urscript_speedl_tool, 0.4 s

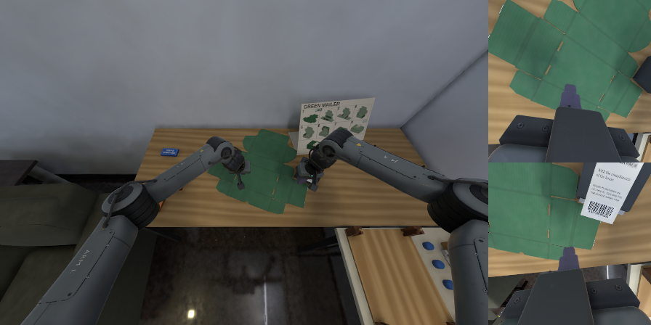R 256 676 333, -12 99 4, 99 12 -4, 0. L -5 695 393, 18 94 30, 98 -17 -6, 0. Base. Head 0 57. Camera 827, 0 84 54, 100 0 0

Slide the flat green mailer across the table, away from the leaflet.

speedl(in_tool([-0.027, -0.111, 0.182, 0.04, -0.08, -0.11]), a=5) # right
rq_move(255) # right
speedl(in_tool([0.016, -0.121, 0.119, 0.06, 0.03, 0.01]), a=5) # left
rq_move(255) # left
set_base([0.000, 0.000, 0.000])
set_head([0.00, 0.00])
